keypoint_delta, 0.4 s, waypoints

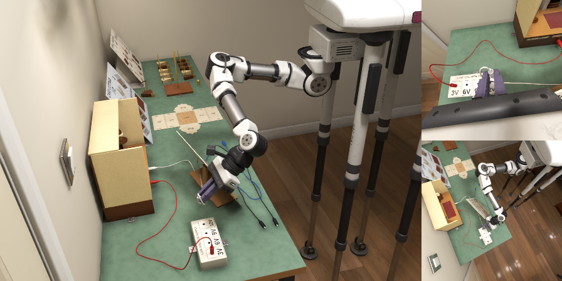R -73 728 882, -71 69 -17, -29 -7 95, 11. Base. Camera 1680, -3 52 86, 100 7 0

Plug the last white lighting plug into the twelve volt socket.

R517557493477476508486480489 B500500500
